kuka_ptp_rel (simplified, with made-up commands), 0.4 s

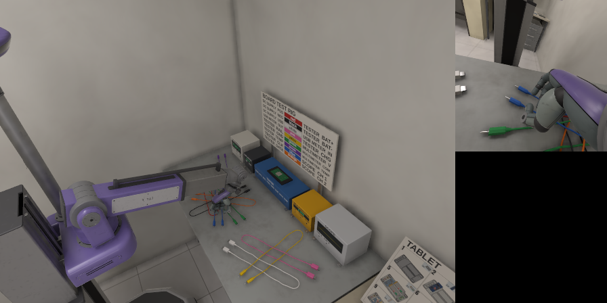R joints -3 71 191 8 -110 -142, 550 25 37, -14 -25 -96, -88 48 0, 6, tips 17 30 104, 18 66 105, 7 36 87, -9 32 78, -18 32 71. Torso joints 697. Base. Camera 167 -891 1098, 37 73 -57, 85 -52 -12

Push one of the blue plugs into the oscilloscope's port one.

PTP_REL {A1 0.86, A2 -1.15, A3 -2.5, A4 -0.63, A5 1.04, A6 -1.01}
GRIP(6.3)
